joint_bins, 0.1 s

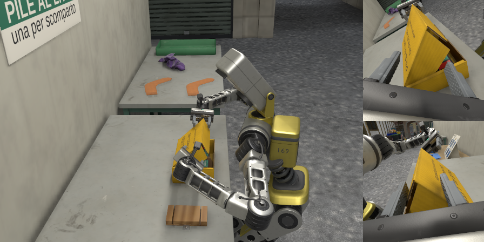R joints 76 63 -79 125 -12 41 -91, 306 -31 171, -22 97 -3, 97 23 11, 57. L joints 122 109 -112 129 -26 68 -108, 277 230 160, 11 -96 -27, -79 8 -61, 78. Torso joints 268. Base. Camera -86 1476 933, 28 -86 -43, -96 -29 -4

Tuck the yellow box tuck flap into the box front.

118 130 129 131 125 126 104 130 128 129 128 127 128 130 127 182 129 128 128 128
